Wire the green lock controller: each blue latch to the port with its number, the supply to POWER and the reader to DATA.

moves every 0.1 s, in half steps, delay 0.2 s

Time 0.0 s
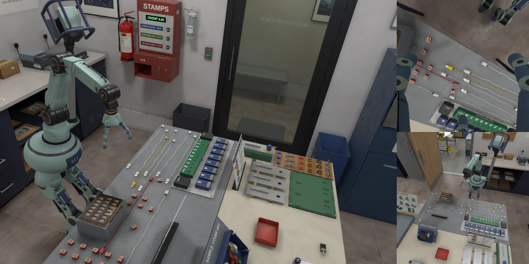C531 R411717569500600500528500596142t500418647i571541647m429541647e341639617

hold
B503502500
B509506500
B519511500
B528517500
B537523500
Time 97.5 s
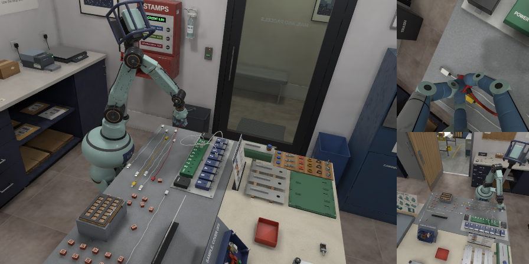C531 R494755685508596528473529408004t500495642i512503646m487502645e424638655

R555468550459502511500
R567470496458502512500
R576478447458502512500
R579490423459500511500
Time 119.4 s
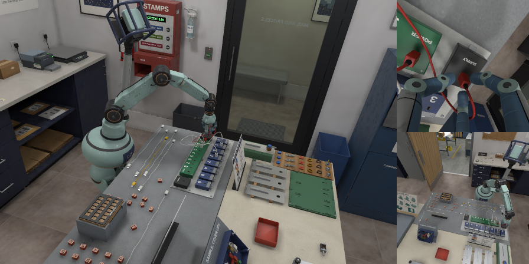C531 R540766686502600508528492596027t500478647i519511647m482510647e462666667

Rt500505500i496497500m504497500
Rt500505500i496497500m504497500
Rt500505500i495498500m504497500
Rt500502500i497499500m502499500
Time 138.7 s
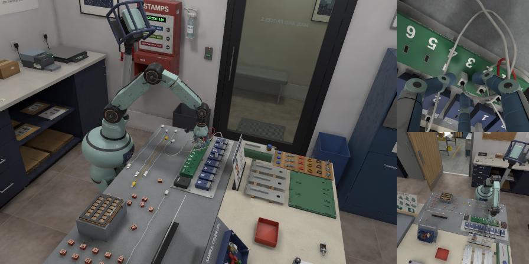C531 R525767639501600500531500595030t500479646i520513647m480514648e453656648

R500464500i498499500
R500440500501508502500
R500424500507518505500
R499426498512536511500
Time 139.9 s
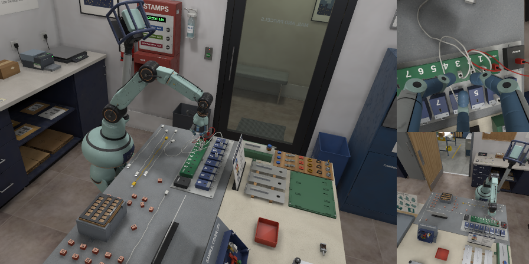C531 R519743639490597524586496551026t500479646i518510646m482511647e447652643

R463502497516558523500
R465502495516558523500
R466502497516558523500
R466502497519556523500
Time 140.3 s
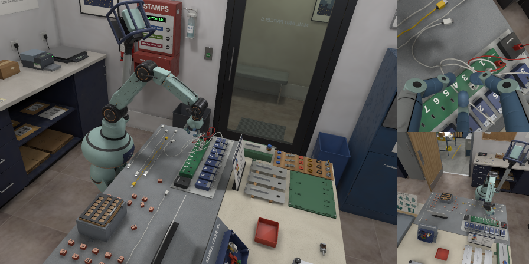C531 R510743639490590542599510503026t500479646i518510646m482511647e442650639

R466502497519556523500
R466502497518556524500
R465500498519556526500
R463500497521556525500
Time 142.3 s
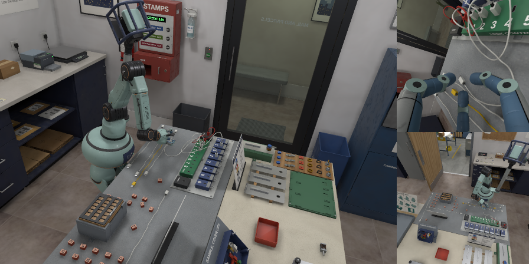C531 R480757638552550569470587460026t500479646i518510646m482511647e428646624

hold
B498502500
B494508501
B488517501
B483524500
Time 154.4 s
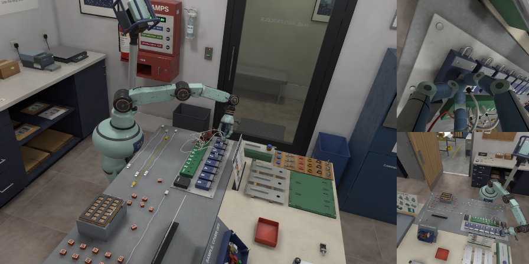C531 R567770675486588455476453415004t500496642i513503645m487502645e491698689

R501512502494500502500
R500514500
R499512498
hold
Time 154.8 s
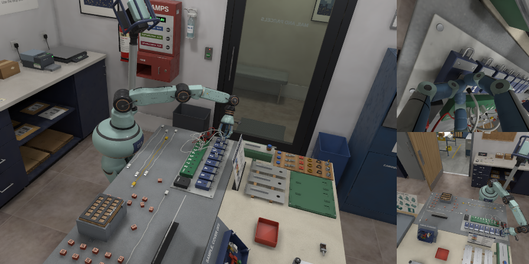C531 R567770675486586451477449417004t500497642i513503645m487502645e492703690

R500512497
hold
hold
R499504498t500512493i472488480m528489481
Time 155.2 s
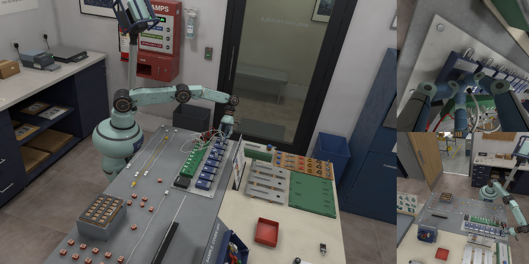C531 R567771675486586451477449417004t500497641i513503645m487503645e492703690

R497500500500500500500t500508495i479491487m521491487
R498500501t500503498i492497496m508497496
R500500500t500499500i501500500m499501500
Rt500497500i502501500m498502500
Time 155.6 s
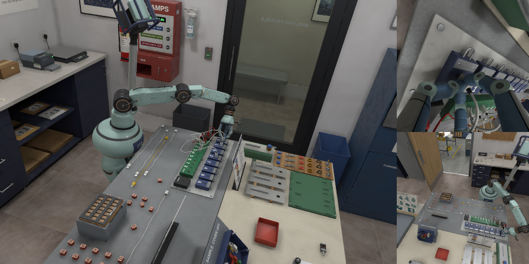C531 R567770675486586451477449417004t500496642i513503645m487502645e492701690

Rt500496500i504502500m497502500
Rt500488502i505505500m495506500
Rt500487503i504506500m495507500
Rt500490504i502505501m498505501
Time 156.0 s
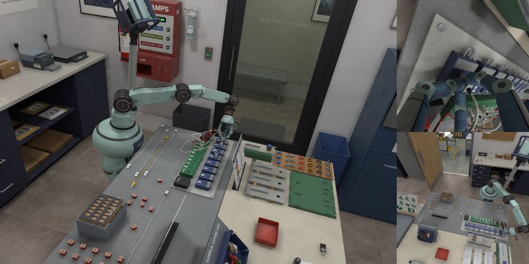C531 R567771675486586451477449417012t500492642i516505646m484504646e492701690

R500498500503500500500t500495503
R500492497519500495500t500497502
R499486493538500489500t500498500
R497478490545500486500t500499500
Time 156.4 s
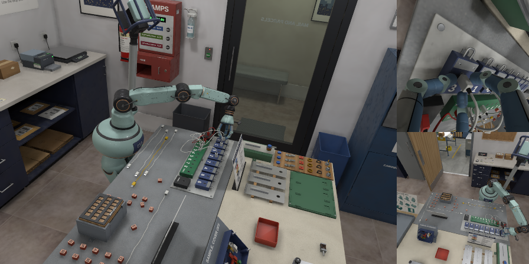C531 R567771676486587453477451416026t500480647i519511647m481510646e491697688

R498480491547500487500
R499482493547500487500
R499484493544500487500t500505500i495498500m505498500
R499490493528500493500
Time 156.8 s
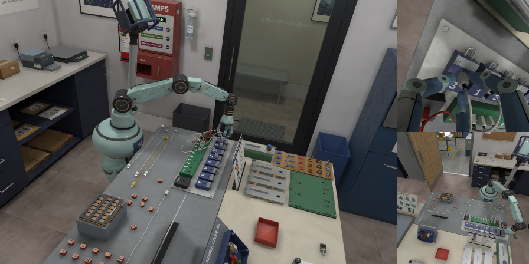C531 R567767675495599483474483405027t500479647i519511647m481510647e486678677

Rt500505500i495497500m505498500
R501500502t500505500i495497500m505498500
Rt500505500i495497500m505498500
Rt500505500i495497500m505497500
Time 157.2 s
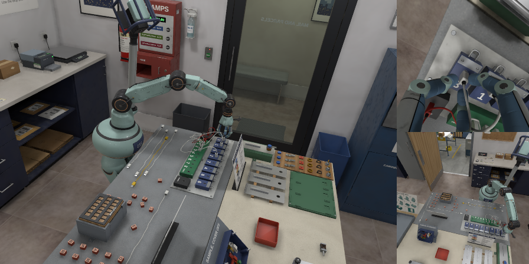C531 R567765674500600500473500404017t500484647i514508647m486508647e485674673

Rt500503499i496498498m504498498
Rt500508496i489494494m510494494
R500502500t500504498i495497497m505497497
R500508500t500507497i490494495m510494495
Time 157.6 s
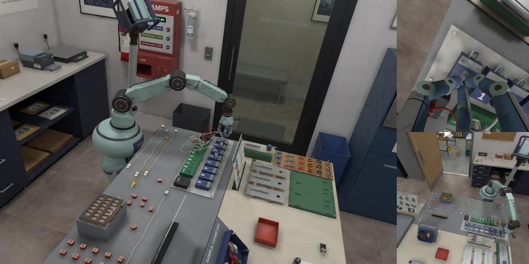C531 R567765674500600500473500404005t500490646i509505646m491505646e485674673

R500514500t500502499i494497497m506497497
R500520500
R500524500
R498530501m506499498
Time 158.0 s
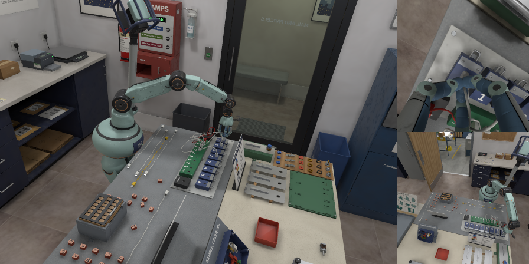C531 R567766674500600500473500404000t500493644i508502645m492502645e485675673

R500528500
R500530500t500502500
R500532500t500503499i493498497m508498497
R501532502i492498497m509498497
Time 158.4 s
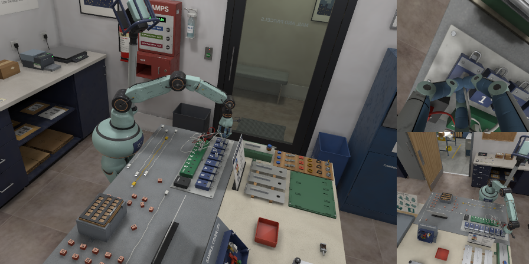C531 R567768674501600500473500404000t500493644i508502644m492502644e486675673

Rt500504498i490497497m510497497
Rt500505498i490496496m511497496
Rt500506497i488496495m512496495
R500528503i488495494m513495494
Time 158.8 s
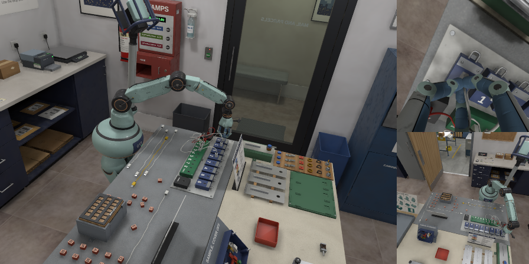C531 R567768674501600499473500404000t500494644i508502644m492502644e486675673

R498514501500500500500t500507496i487494493m514495493
R498500501
R498496501t500502498i492498496m508498496
Rt500492501i502504500m498504500
Rt500486502i509508502m491508502
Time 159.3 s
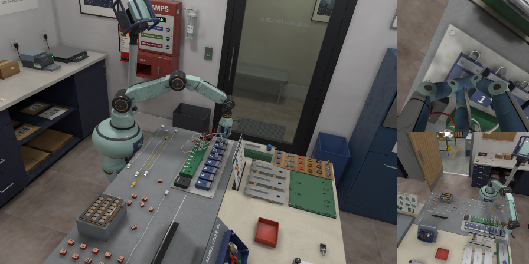C531 R567767674501600499473499404000t500494644i508502644m492502644e485674673

R500500500t500486503i510509502m490509502
Ri509508502m491507502
Ri504503501m496503501
Rm498501501
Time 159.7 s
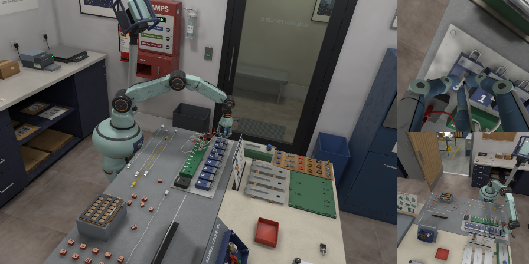C531 R566767674501600499473500404021t500481646i516509646m484509646e485674673

R500498500
R500484500
R499464498
R499434498501496502500
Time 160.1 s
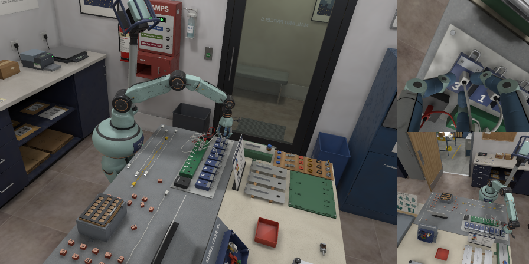C531 R567766674501600499473500404027t500479647i518511647m481511647e484673673

R495412497502490506500
R475408482503476513500
R452422467507464520500
R429454450509456526500
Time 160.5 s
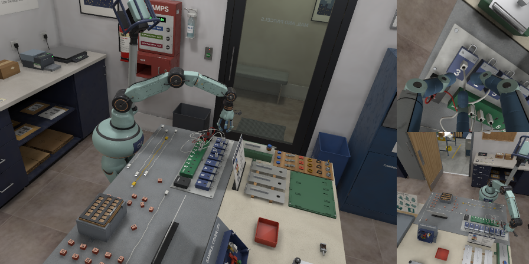C531 R564749672496600501482500402027t500479647i518511647m481511647e481668672

R412488438509450529500
R405502436510446531500
R408504439508444532500
R414504444508444532500
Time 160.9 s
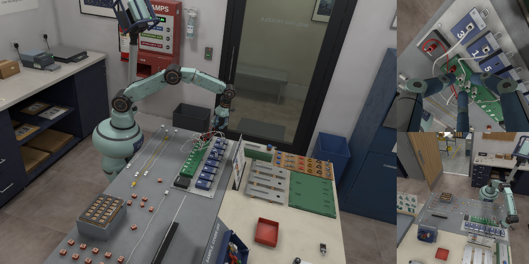C531 R546743660476597503517507402027t500479647i518511647m481511647e477661666

R417504444510444534500
R421504446510446534500
R422504447510446534500
R422504450508444532500
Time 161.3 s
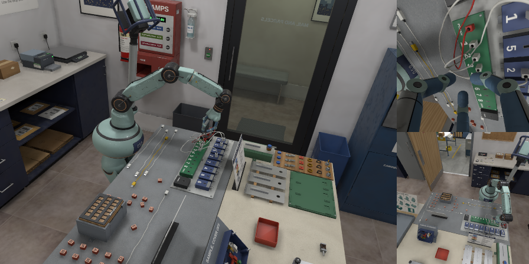C531 R530743650458591496548519415027t500479647i518511647m481511647e475659663

R423502452508444532500
R425502453508444532500
R423504452508444532500
R423504452508444532500
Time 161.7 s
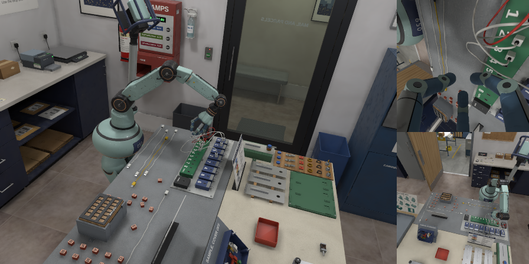C531 R511743637441578479573541446027t500479647i518511647m481511647e471654662

R423504452511444532500
R423502452511444532500
R422502450508444532500
R418506449508444532500
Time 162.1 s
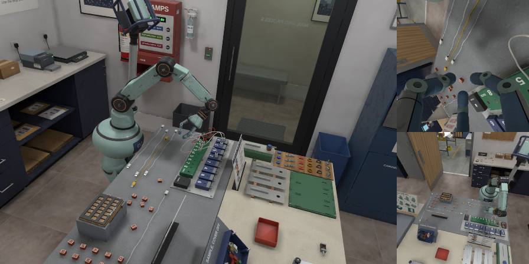C531 R494743626437566460577562482027t500479647i518511647m481511647e465648662

R415510448510444531500
R412516448510444531500
R410526445510442531500
R411544446510444531500
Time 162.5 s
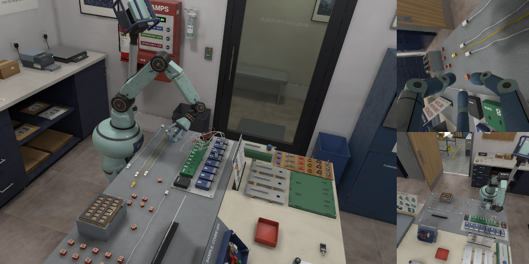C531 R476744615444556439561578516027t500479647i518511647m481511647e458641662

R415562448509448529500
R428582454509452526500
R442592462508460522500
R461588472507472515500
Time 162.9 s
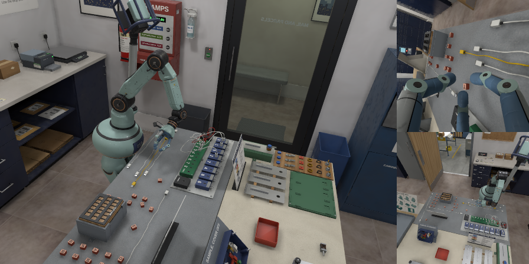C531 R459757603460550424532586539027t500479647i518511647m481511647e458643658

R479578481505482509500
R490556488
R495534491
R497516497
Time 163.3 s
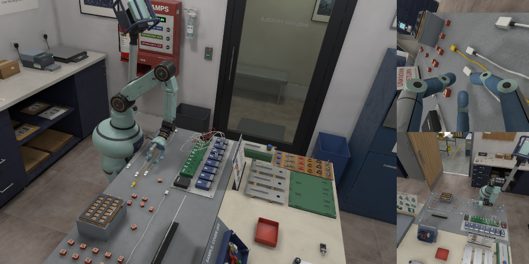C531 R454773598467550420519587546027t500479647i518511647m481511647e469655650

hold
hold
hold
R495502478500490500500
R488506461500484500500
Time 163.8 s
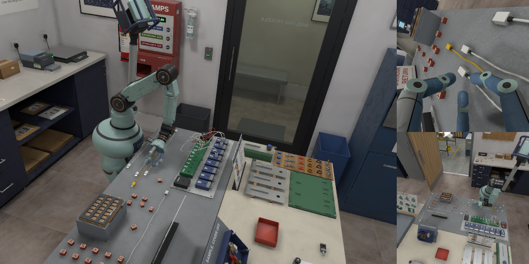C531 R453775597467550420519587546027t500479647i518511647m481511647e470657650

R485512457500484500500
R488516463500488500500
R493518472
R495520481t500505500i495497500m506497500
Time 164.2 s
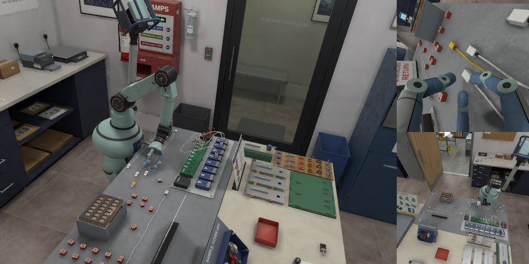C531 R451776590475550417515587548027t500479647i518511647m481511647e469659641

R497518490i491495500m509494500
R499516496t500505500i496497500m505497500
R500512500t500505500i499500500m501499500
R500508500i497500499m503500499
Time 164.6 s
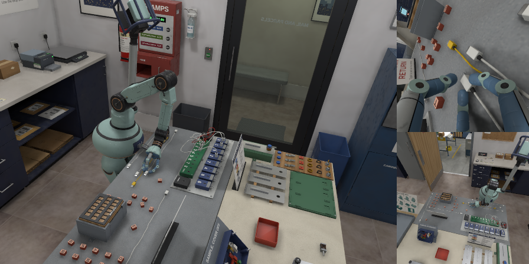C531 R450780586476550417514587548017t500483647i515507647m485508648e470663638

R499506498t500506497i489497496m512495495
R499506498t500513493i479492489m522489488
Rt500520487i470487479m531485478
Rt500517489i469489478m532485476
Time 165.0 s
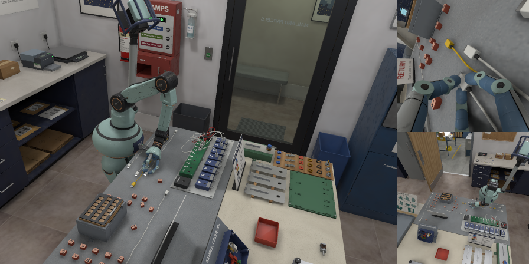C531 R450782586476550417514587548010t500489645i513502646m486505647e471664637

R502492499m532486476
R500480500
R500468500
R500462500
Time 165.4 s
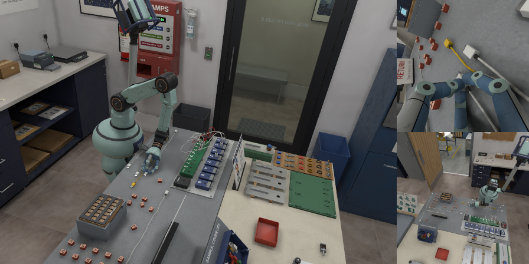C531 R450781586476550417514587548005t500495642i513500645m487502646e470662638

R500458500
R500462500
R500476500
hold
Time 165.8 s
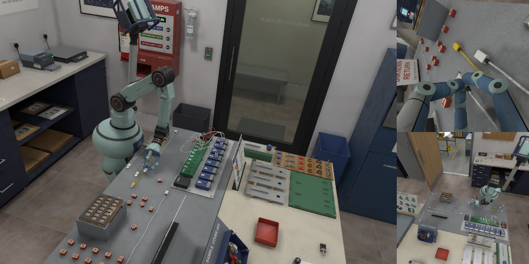C531 R450772586476550417514587548005t500495642i513500645m487502646e464653641

hold
hold
R500488500
R501472502503500500500
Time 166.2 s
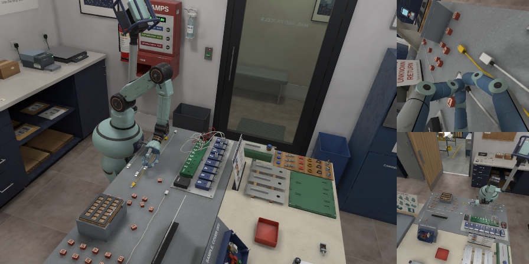C531 R450770586476550417514587548005t500495642i513500645m487502646e463652641

R511450507510500497500
R522432511519500495500
R535426520526502494500
R550430529534502490500
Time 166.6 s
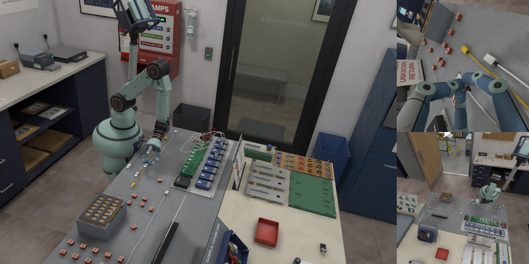C531 R451765587477553418515585551005t500495642i513500645m487502646e457645645

R568446537541502487500
R580462543545502486500
R587480545547502484500
R587492545550502485500
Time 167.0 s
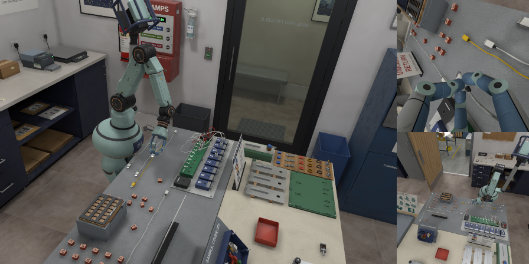C531 R464750595481575437522566572005t500495642i513500645m487502646e434629657

R584498545552502485500
R581500544552502485500
R585500546554504484500
R589502548556504482500
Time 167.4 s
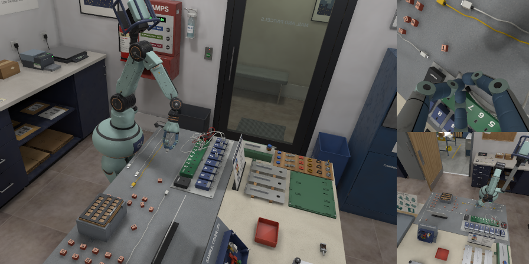C531 R483748605490594469529533590005t500495642i513500645m487502646e435629656

R591504549557502481500
R591506549556502482500
R592508551552502485500
R589514551548502486500
